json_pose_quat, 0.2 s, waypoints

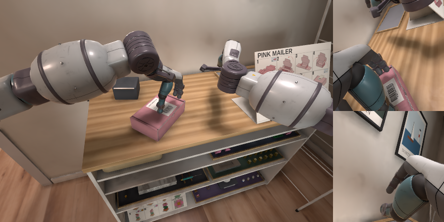R 982 -203 204, 82 -1 -57, 53 -36 77, 14, tips 21 34 153, 23 83 155, 9 54 93. L 735 30 124, 1 2 -100, -85 53 0, 100, tips 22 4 153, 30 -115 155, 6 -119 154. Base. Head 4 41. Camera 229 7 510, 75 5 -66, 7 -100 0
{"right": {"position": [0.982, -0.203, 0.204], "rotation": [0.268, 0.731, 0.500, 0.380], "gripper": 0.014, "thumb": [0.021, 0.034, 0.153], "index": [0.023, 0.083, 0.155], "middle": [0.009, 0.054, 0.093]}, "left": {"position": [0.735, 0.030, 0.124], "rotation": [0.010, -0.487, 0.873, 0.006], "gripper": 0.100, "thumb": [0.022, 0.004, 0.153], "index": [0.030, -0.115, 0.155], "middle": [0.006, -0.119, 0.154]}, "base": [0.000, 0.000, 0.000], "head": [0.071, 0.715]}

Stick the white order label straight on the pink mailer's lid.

{"right": {"position": [0.982, -0.204, 0.204], "gripper": 0.015, "thumb": [0.021, 0.033, 0.153], "index": [0.023, 0.082, 0.155]}, "left": {"position": [0.737, 0.031, 0.124], "rotation": [0.003, -0.489, 0.872, 0.002], "gripper": 0.083, "thumb": [0.022, -0.006, 0.153], "index": [0.030, -0.104, 0.155], "middle": [0.006, -0.108, 0.154]}, "head": [0.073, 0.715]}
